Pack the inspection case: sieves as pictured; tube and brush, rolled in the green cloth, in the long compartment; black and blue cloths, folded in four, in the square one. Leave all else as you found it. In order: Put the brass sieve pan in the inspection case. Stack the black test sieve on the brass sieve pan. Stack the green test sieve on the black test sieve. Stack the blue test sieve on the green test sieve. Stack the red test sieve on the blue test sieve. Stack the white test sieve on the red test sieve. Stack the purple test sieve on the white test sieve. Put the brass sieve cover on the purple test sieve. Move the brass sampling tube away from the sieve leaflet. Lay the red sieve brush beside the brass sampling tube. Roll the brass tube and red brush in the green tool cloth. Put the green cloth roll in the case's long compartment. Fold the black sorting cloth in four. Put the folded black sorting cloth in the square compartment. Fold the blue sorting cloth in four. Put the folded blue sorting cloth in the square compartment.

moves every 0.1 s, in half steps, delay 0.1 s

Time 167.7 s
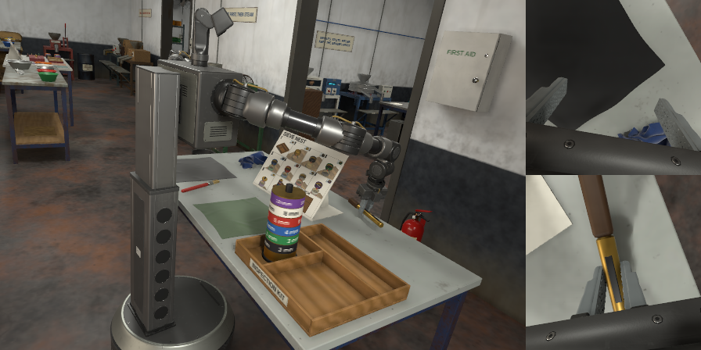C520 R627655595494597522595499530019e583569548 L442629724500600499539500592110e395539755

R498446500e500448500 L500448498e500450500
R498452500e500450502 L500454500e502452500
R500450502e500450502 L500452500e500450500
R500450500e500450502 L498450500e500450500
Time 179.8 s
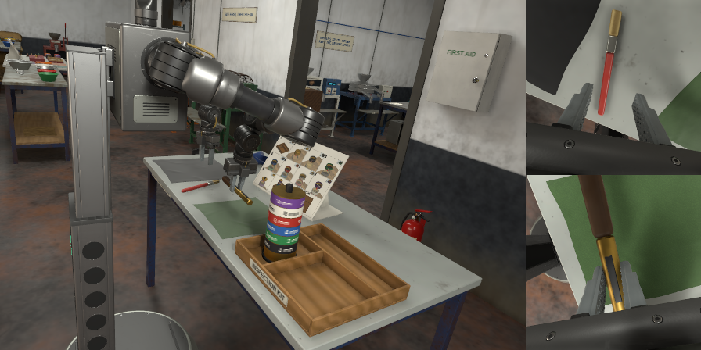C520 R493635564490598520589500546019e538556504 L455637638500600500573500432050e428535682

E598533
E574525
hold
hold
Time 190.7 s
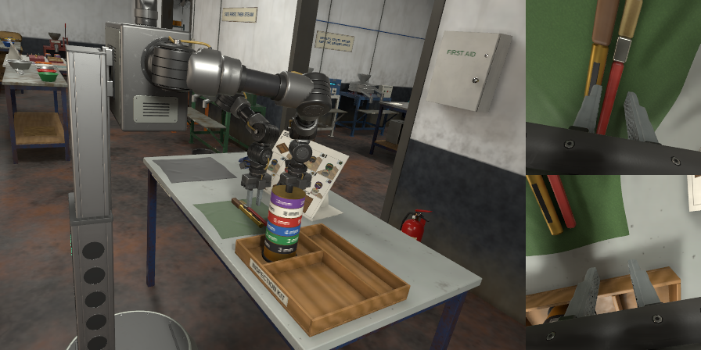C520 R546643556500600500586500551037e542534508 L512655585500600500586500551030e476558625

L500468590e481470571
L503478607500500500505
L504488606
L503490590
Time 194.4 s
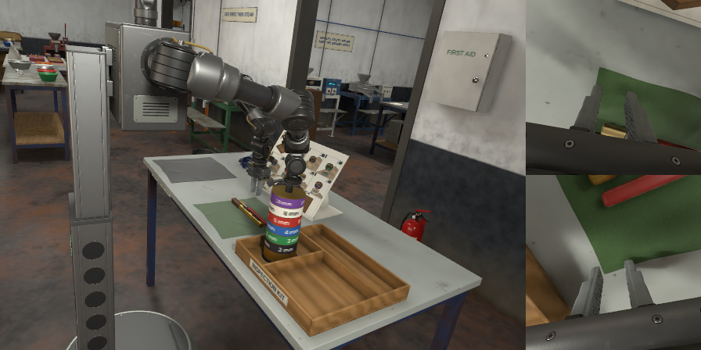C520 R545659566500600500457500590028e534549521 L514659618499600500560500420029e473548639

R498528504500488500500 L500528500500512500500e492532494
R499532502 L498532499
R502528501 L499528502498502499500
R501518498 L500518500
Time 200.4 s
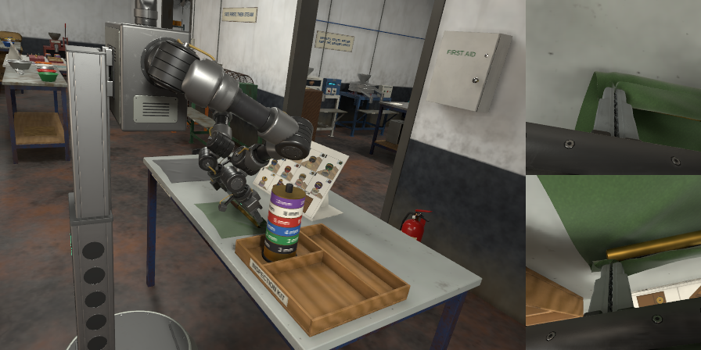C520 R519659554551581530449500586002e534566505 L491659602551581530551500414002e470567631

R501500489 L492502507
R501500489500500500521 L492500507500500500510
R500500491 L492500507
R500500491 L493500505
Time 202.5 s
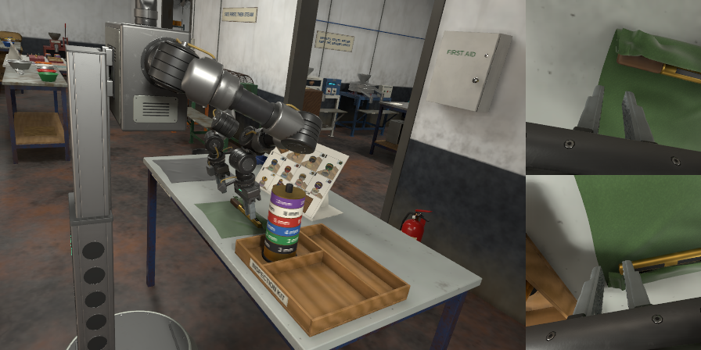C520 R509651546518598511449500586024e538559501 L478651598518598511551500414024e467554646

R485486494486500522500e510470507 L486488497485500524500
R488488496488500519500e509470509 L486490497488500519500
R492492498492500516500e506480505 L488492496491500513500
R492494498494500511500 L493492496494500511500
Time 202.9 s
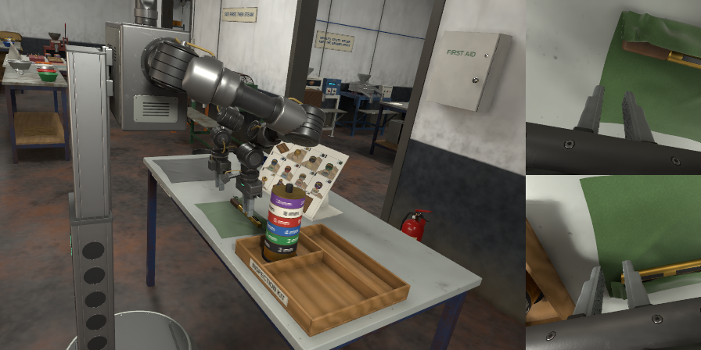C520 R507649546505600503449500586024e539555502 L476649598505600503551500414024e465552649

L496496498496500507500
R498498499499500502500
hold
hold
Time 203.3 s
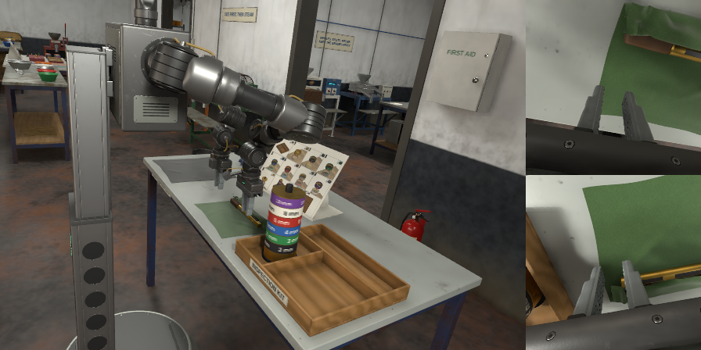C520 R506648545500600500449500586024e540553502 L475648597500600500551500414024e465551651

R512502506 L512502506
R524506515 L526506511
R541508526 L546508519
R550512533 L558512523
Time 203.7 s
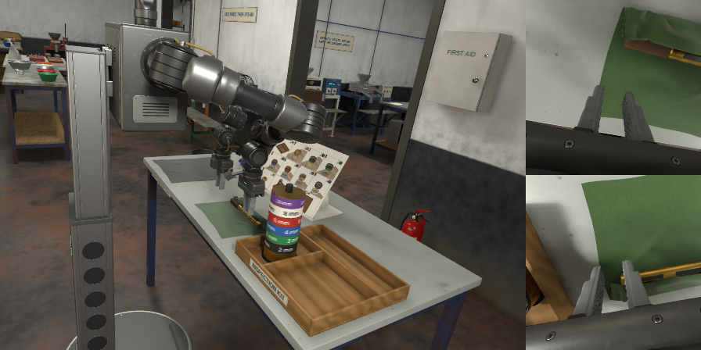C520 R509649547500600500449500586024e540553503 L478649599500600500551500414024e465551651

R560514536 L568514526
R564514538 L569514527
R559512535500500500500 L563512526
R550510530 L553510523
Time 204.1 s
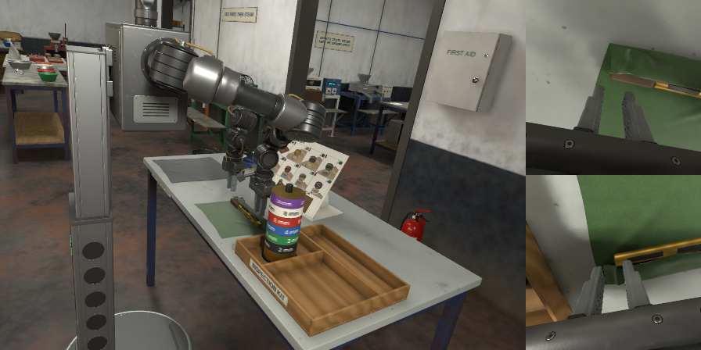C520 R521651554500600500449500586024e539553505 L491651604500600500551500414024e466550649

R537508524 L539508516
R527506517 L528506510
R515502510 L517502507
R505500503
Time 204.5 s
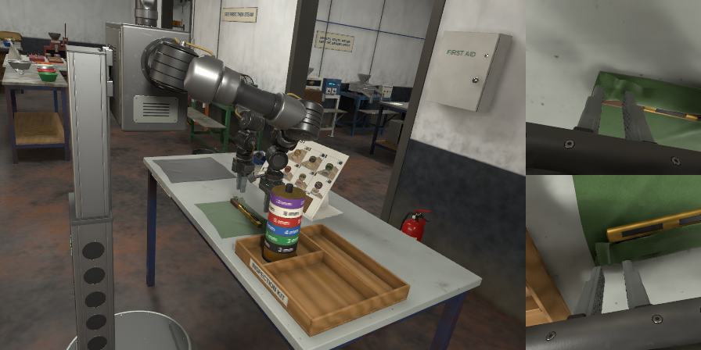C520 R527653558500600500449500586024e538553507 L498653607500600500551500414024e467551648

hold
hold
hold
R496514498 L501516498
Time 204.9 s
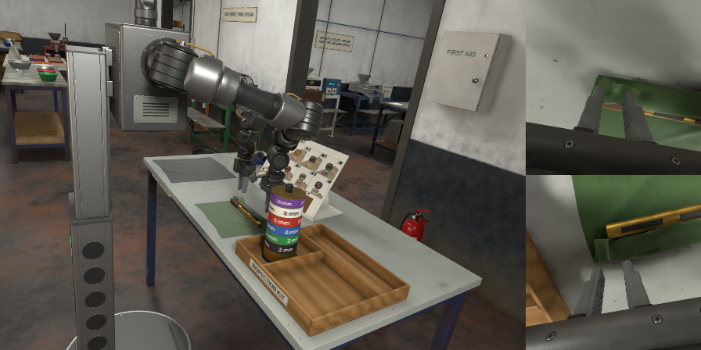C520 R528653559500600500449500586024e538553508 L499653607500600500551500414024e467550647

R496528495 L503530495
R494536495 L504540493e506522480
R497534496 L505538494
R496528498 L502534496
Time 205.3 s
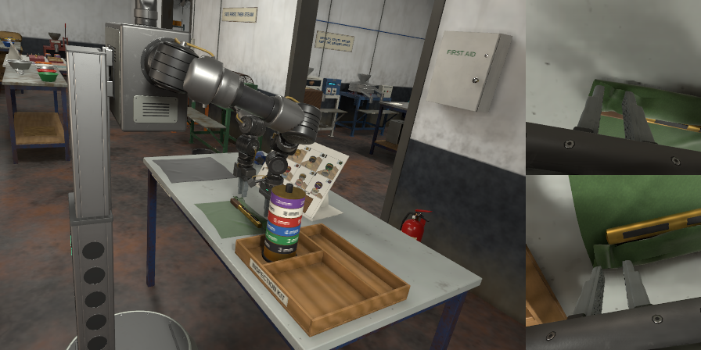C520 R527658558500600500449500586024e537555508 L500659606500600500551500414024e468553645

R499524497 L501528498
R500512500
L500506500
L500500500
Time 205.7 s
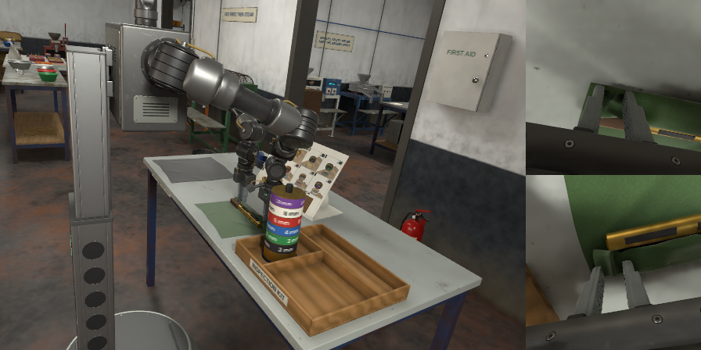C520 R527662558500600500449500586024e536559508 L500663606500600500551500414024e468557643

hold
hold
R500500500500500500496 L500500500500500500496
hold
hold
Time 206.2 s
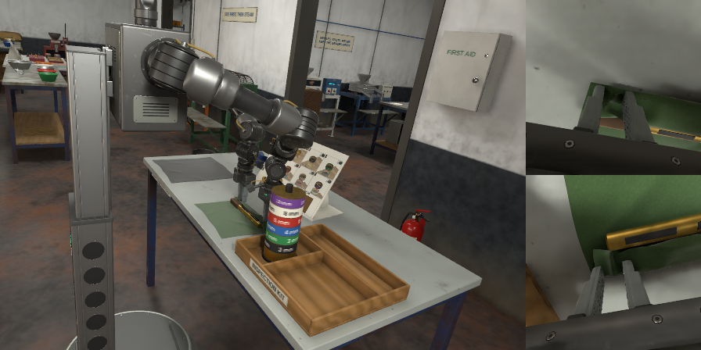C520 R527662558500600500449500586020e536559508 L500663606500600500551500414020e468557643

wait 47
R500500500500500500496 L500500500500500500496
hold
hold
R498500499500500500497
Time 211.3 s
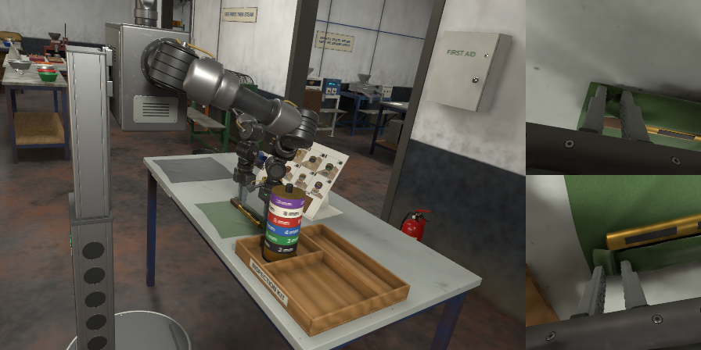C520 R527662558500600500449500586017e536559508 L500663606500600500551500414016e468557643

R498500499500500500492
hold
R500500500500500500509
hold
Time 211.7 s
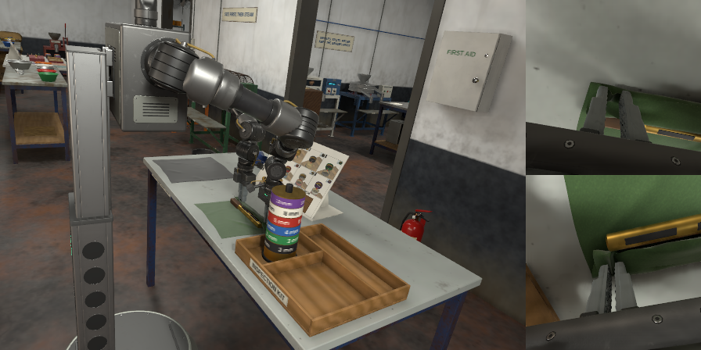C520 R527662558500600500449500586007e536559508 L500663606500600500551500414016e468557643

hold
hold
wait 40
R500498500500500500496 L498500499500500500496
hold
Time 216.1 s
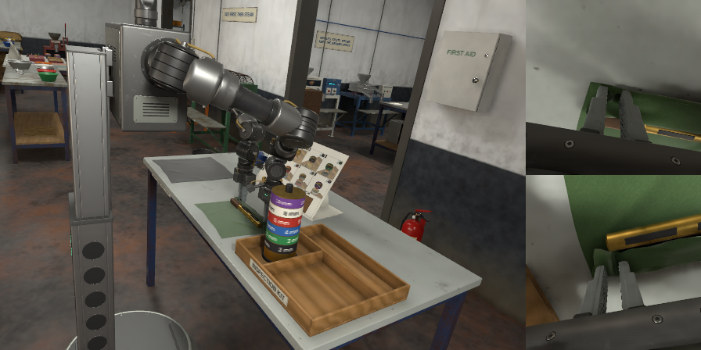C520 R527662558500600500449500586016e536559508 L500663606500600500551500414016e468557643

hold
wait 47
R500500500500500500497 L500500500500500500496
hold
hold
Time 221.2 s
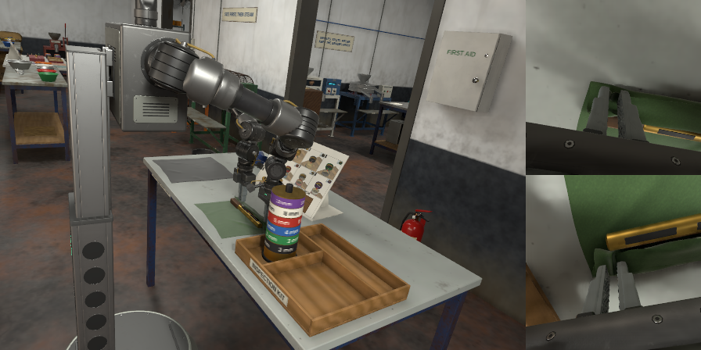C520 R527662558500600500449500586012e536559508 L500663606500600500551500414012e468557643

hold
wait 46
R500500500500500500495 L500500500500500500495
hold
hold
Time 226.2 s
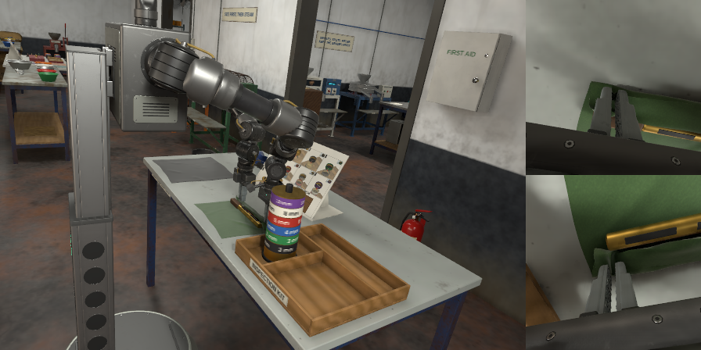C520 R527662558500600500449500586004e536559508 L500663606500600500551500414002e468557643

hold
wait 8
R496496498 L496498500
R493492496 L494494499
R489488494 L488486496
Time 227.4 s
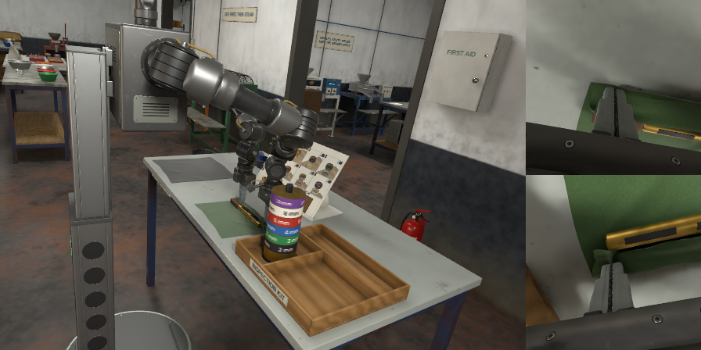C520 R526662558500600500449500586002e536558508 L500663606500600500551500414001e468557643

R487486491 L485482494
R483486489 L480482492
R480490487 L476486490
R478496486e503494495 L474492489
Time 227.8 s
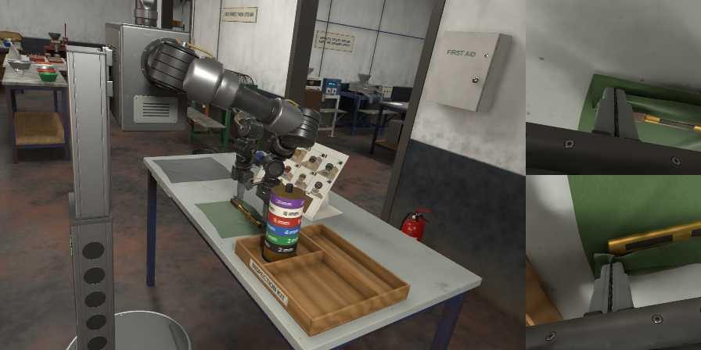C520 R524659556500600500449500586002e537557506 L497660605500600500551500414001e467555645

R479500484 L475496487
R479502484 L473500486
R477506484 L472504488
R477510484 L472508488
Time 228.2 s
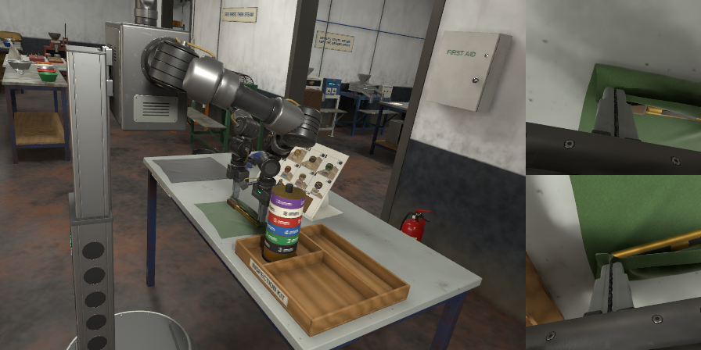C520 R520659554500600500449500586002e538557505 L492659602500600500551500414001e466555646

R478512486 L474512489
R481512488 L479512489
R485512490 L483512493
R489510490 L487510495
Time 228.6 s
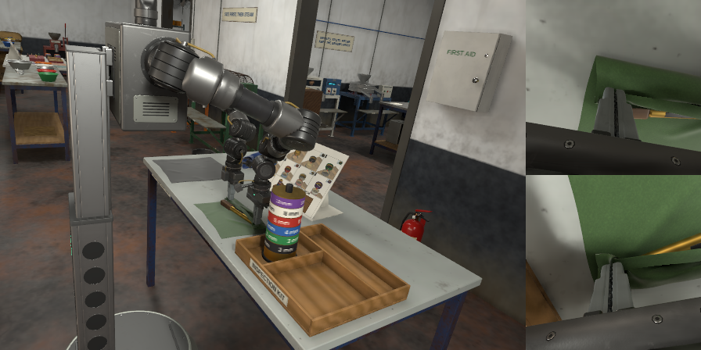C520 R516661551500600500449500586002e537559504 L488661600500600499551499414001e465558646

R493508492 L488508496
hold
hold
R501502498
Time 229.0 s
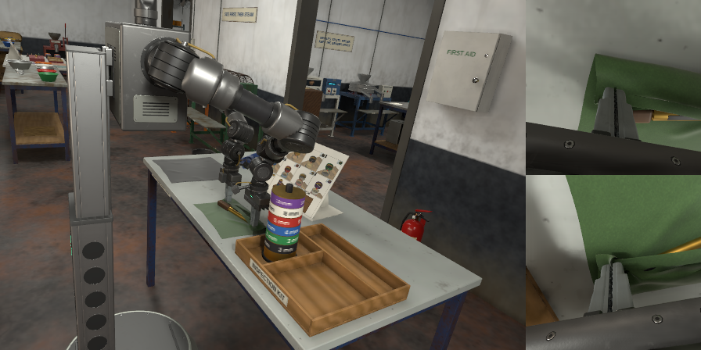C520 R514662550500600500449500586002e537560503 L486662598500600499551499414001e465559646

hold
hold
L499496502
L499488502
L502480501
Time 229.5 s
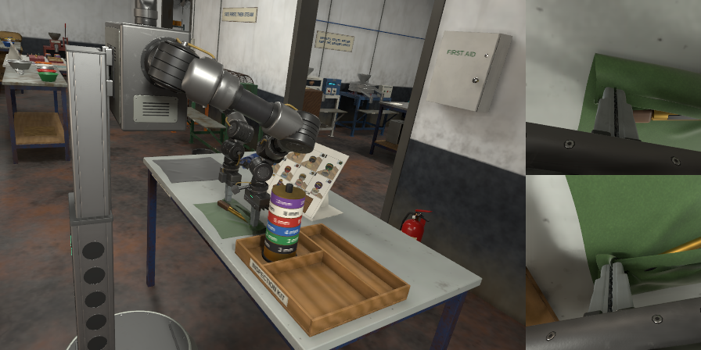C520 R514662550500600500449500586002e537561503 L486662598500600499551499414001e465559646

L502476501
L502472501
L501470498
L497470494
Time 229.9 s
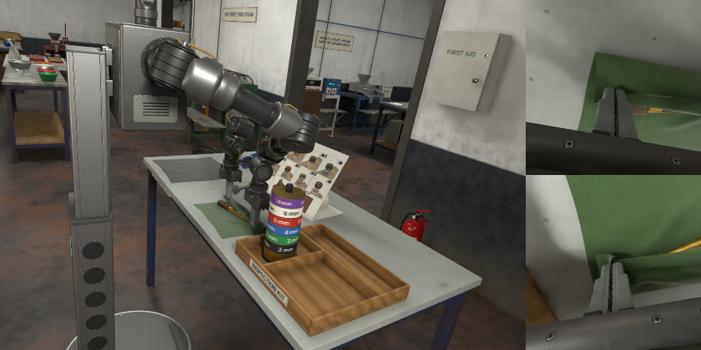C520 R514662550500600500449500586002e537561503 L486657598500600499551499414001e465556647

L490476488
L485480485
L481484484
L481486481
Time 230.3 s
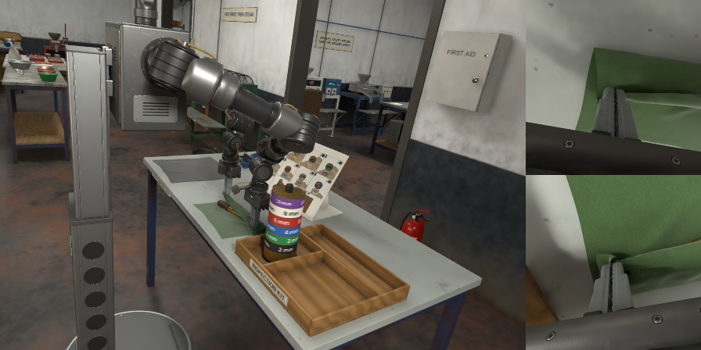C520 R514662550500600500449500586002e537561503 L484652596500600500551500414001e467554647

L479490480
L478496477e512496486
L476502476e510502485
L478504477e508508484
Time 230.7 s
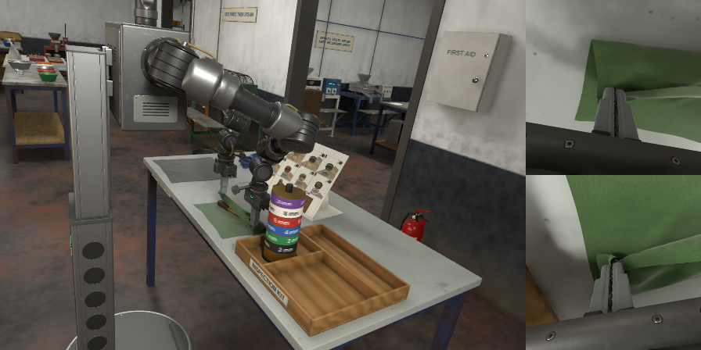C520 R514662550500600500449500586002e537561503 L480651591500600500551500414001e468553644

L479506480
L480510483
L484516487
L489522490
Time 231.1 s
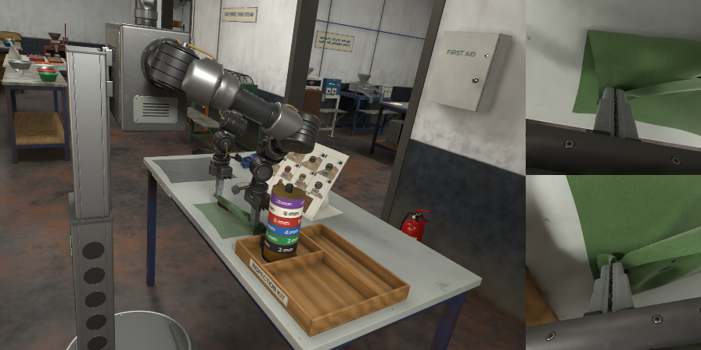C520 R514662550500600500449500586002e537561503 L476652588500600500551500414001e469555642

L496528495
L498532499
L500532500
L498530499
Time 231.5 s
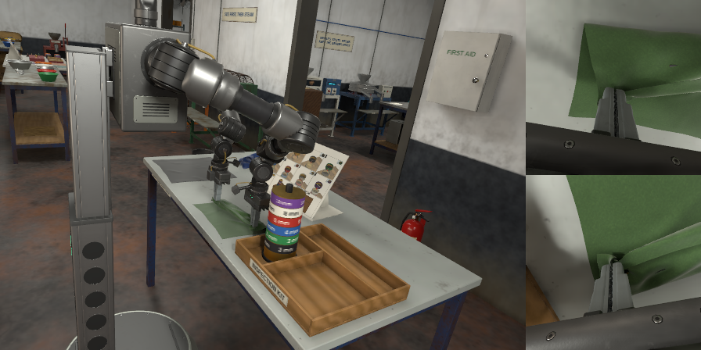C520 R514662550500600500449500586002e537561503 L475659587500600500551500414001e467561641

L500524500
L500518500
L500512500
hold
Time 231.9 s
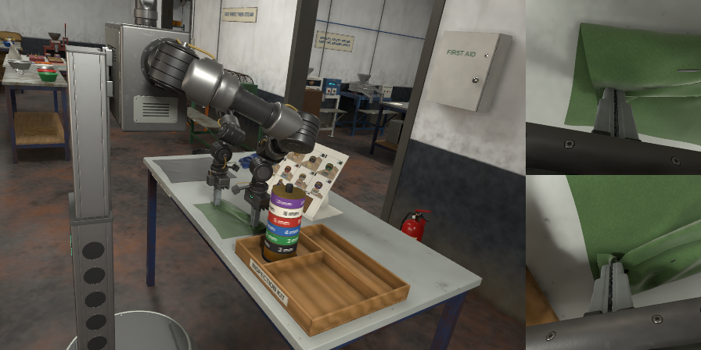C520 R514662550500600500449500586002e537561503 L475663587500600500551500414001e466564640

L500502500
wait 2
L502500501
L504502505
L510502507
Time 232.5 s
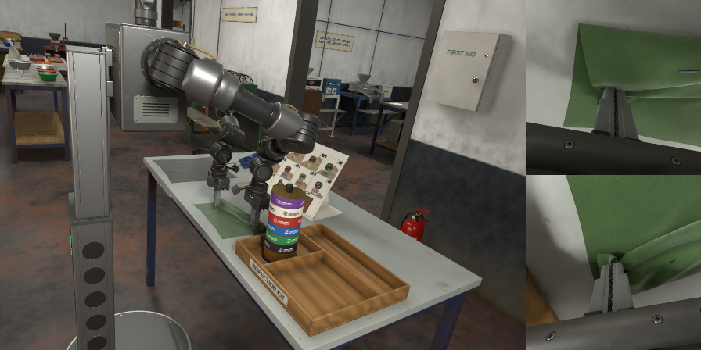C520 R514662550500600500449500586002e537561503 L475663587500600500551500414001e466564640

L511502510
L512500511
L513500514
L515500515
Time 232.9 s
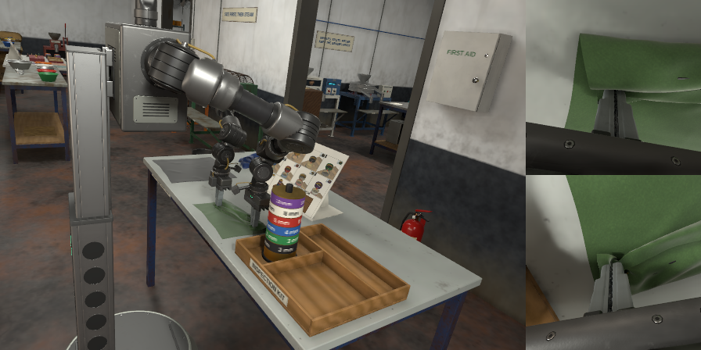C520 R514662550500600500449500586002e537561503 L478663590500600500551500414001e466563641

L515500515
L514500512
L514500512
L513500514
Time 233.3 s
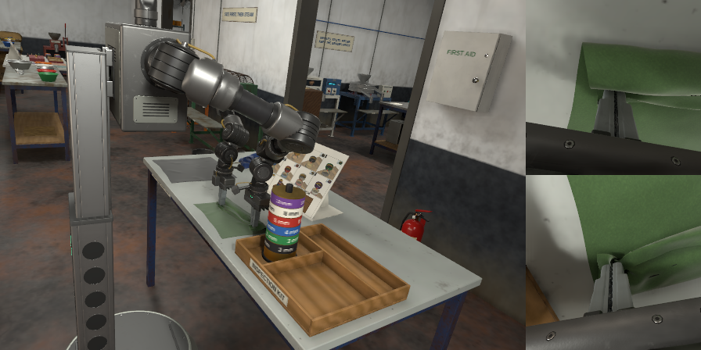C520 R514662550500600500449500586002e537561503 L481664592500600500551500414001e466562642

L513500514
L513500514
L513500514
L511500513
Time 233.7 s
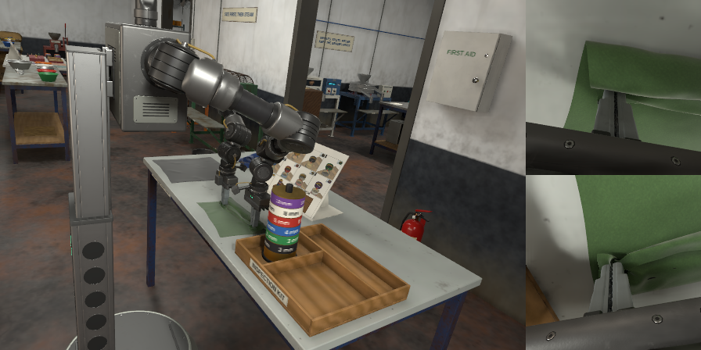C520 R514662550500600500449500586002e537561503 L483664594500600500551500414001e466561643

L511500510
L508500506
L506498505
hold
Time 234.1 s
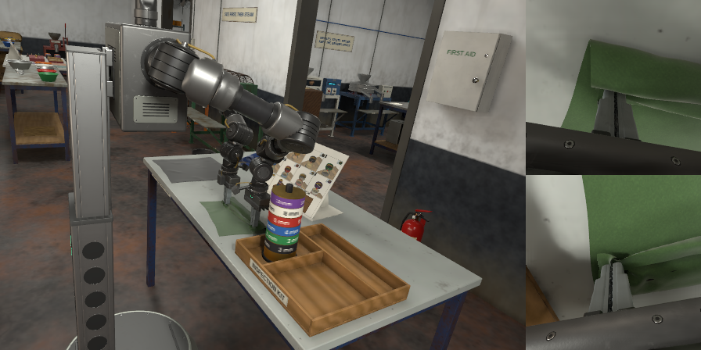C520 R514662550500600500449500586002e537561503 L485664596500600500551500414001e465561644

L501500503
hold
L500500500
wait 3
Re502484513
Re506462528
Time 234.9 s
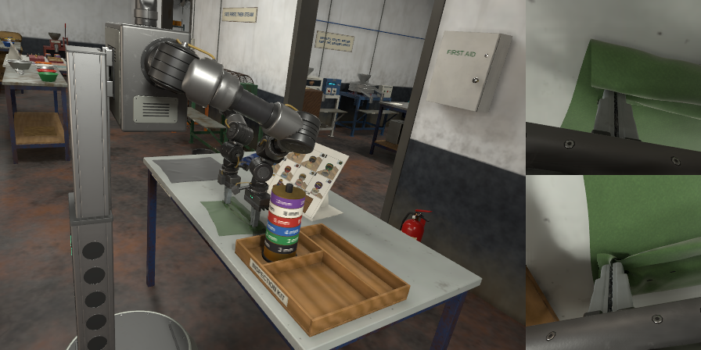C520 R514662550500600500449500586002e537561503 L485663597500600500551500414001e465561644

Re506448541
Re503448542
Re499452545
Re497450546
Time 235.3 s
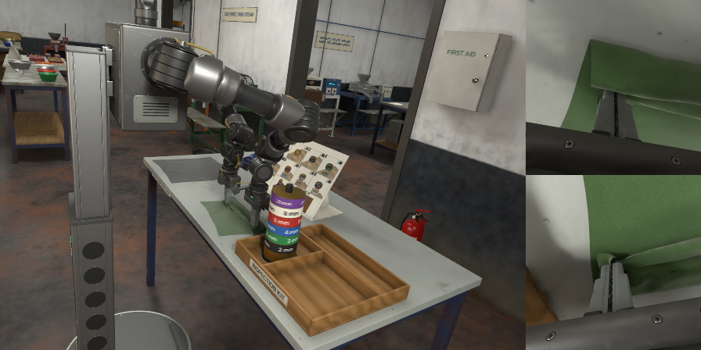C520 R514662550500600500449500586002e537550512 L485663597500600500551500414001e465560644

Re494458542
hold
hold
hold
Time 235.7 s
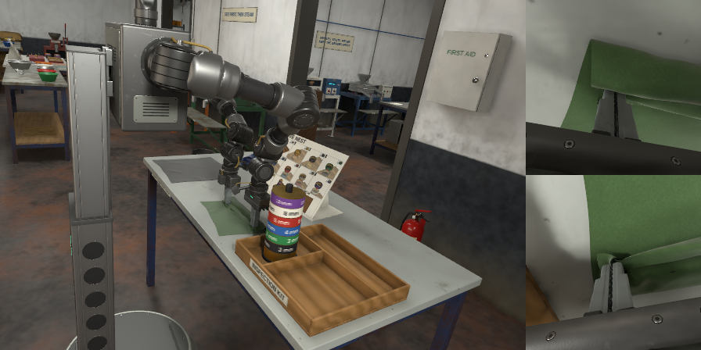C520 R514662550500600500449500586002e537545517 L485663597500600500551500414001e465560644

R499500497500498500510 L499500497501500498510
R497500496500498500514e503508490 L499500497501500498514
R495500497e504512484 L496502498
R495500497500500500505e503514486 L496500498
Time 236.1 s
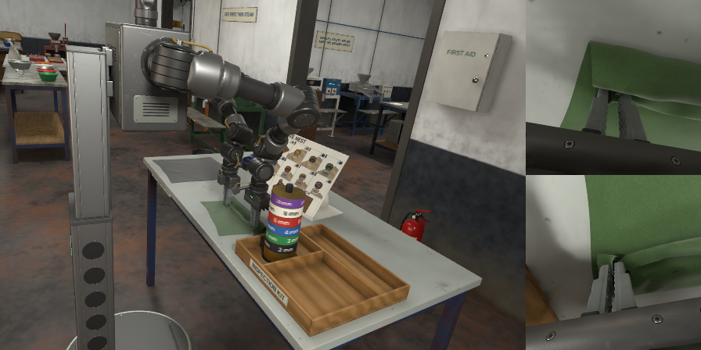C520 R514662550500600500448500586013e537545517 L485664596501600500551500414015e465561644

R496500498e503512486 L495500497
R495500497e503512486 L495500497
hold
L498500499502500501503
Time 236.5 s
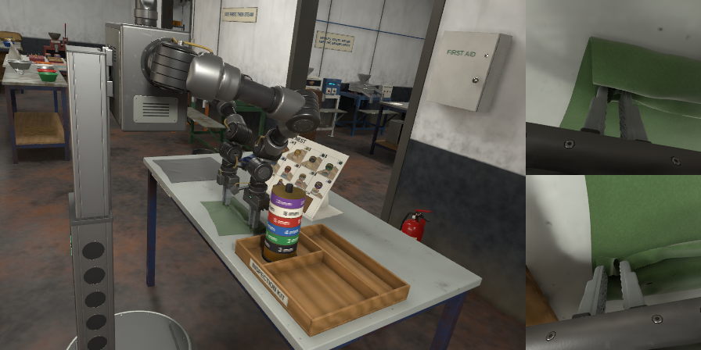C520 R513662549500600500448500586018e537548514 L484664596501600500551500414015e465561644

hold
hold
L500500500500500500497
hold
